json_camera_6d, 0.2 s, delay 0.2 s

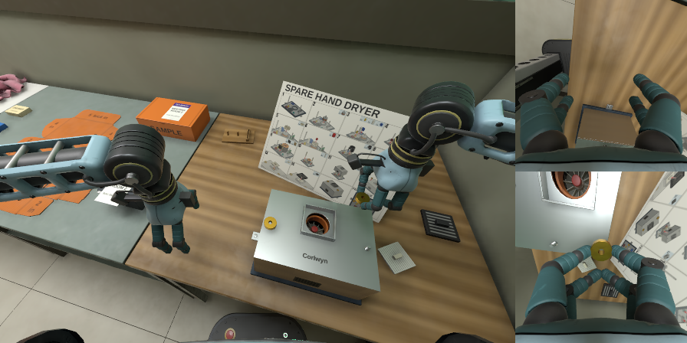R 255 59 454, 1 63 77, 9 -77 63, 22, tips 19 -19 131, 19 20 131, -19 6 126, -19 -6 126. L -167 119 452, 0 64 77, 1 -77 64, 87, tips 19 52 132, 19 -52 131, -19 -51 131, -19 52 131. Base. Camera 1393, 0 -63 -77
{"right": {"position": [0.255, 0.059, 0.454], "rotation": [-0.996, -0.068, 0.063, 0.093, -0.770, 0.631], "gripper": 0.022, "thumb": [0.019, -0.019, 0.131], "index": [0.019, 0.020, 0.131], "middle": [-0.019, 0.006, 0.126], "ring": [-0.019, -0.006, 0.126]}, "left": {"position": [-0.167, 0.119, 0.452], "rotation": [-1.000, -0.008, 0.001, 0.007, -0.772, 0.636], "gripper": 0.087, "thumb": [0.019, 0.052, 0.132], "index": [0.019, -0.052, 0.131], "middle": [-0.019, -0.051, 0.131], "ring": [-0.019, 0.052, 0.131]}, "base": [0.000, 0.000, 0.000]}

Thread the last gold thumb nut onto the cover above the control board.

{"right": {"position": [0.247, 0.062, 0.453], "rotation": [-1.000, -0.006, 0.001, 0.006, -0.773, 0.635], "gripper": 0.007, "thumb": [0.019, -0.006, 0.126], "index": [0.019, -0.002, 0.122], "middle": [-0.019, 0.001, 0.124], "ring": [-0.019, -0.001, 0.123]}, "left": {"position": [-0.167, 0.119, 0.452], "rotation": [-1.000, -0.008, 0.001, 0.007, -0.772, 0.636], "gripper": 0.087, "thumb": [0.019, 0.052, 0.132], "index": [0.019, -0.051, 0.131], "middle": [-0.019, -0.051, 0.131], "ring": [-0.019, 0.052, 0.131]}, "base": [0.000, 0.000, 0.000]}
